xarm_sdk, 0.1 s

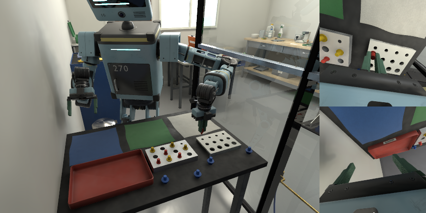R 431 -140 197, 63 22 -75, -34 94 -1, 110. L 335 448 89, 0 0 -100, -51 86 0, 12. Base. Camera 1165 374 629, -88 -15 -45, -17 99 -2
right.set_servo_cartesian([431.3, -140.4, 196.7, -179.4, 41.7, -160.0])
right.set_gripper_position(850)
left.set_servo_cartesian([335.1, 448.4, 89.1, 179.9, 0.3, -149.6])
left.set_gripper_position(96)
base.move(0.0, 0.0, 0.0)

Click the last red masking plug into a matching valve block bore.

right.set_servo_cartesian([431.9, -140.9, 196.3, -179.4, 41.7, -160.1])
left.set_servo_cartesian([356.0, 411.5, 87.9, 179.7, 0.2, -149.7])
left.set_gripper_position(64)
base.move(0.1, -0.1, 0.0)
